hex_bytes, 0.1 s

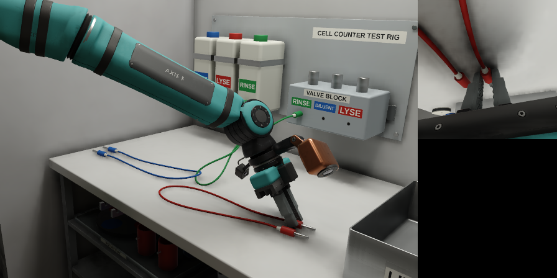R 188 404 749, 45 84 -30, 56 0 83, 14. Camera 421, 1 30 95, 100 -3 0

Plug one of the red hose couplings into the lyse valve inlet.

797800763800800800FF0
